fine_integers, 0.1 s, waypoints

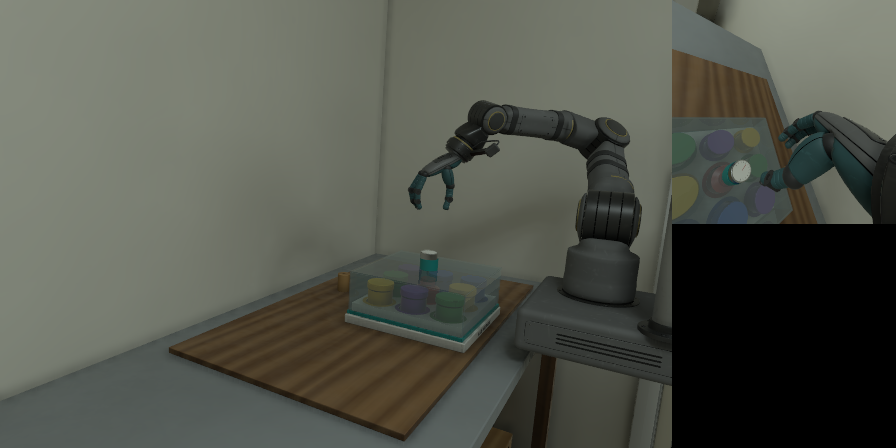R 390 89 272, 1 -2 -100, 81 59 0, 47, tips 12 10 105, 18 69 106, 3 69 106. Base. Camera -6 1125 420, 52 -84 -18, -85 -53 4
38972,8862,27180,14186,27795,-139,4685,1242,986,10486,1810,6924,10554,290,6936,10570,0,0,0

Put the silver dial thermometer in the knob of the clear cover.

done
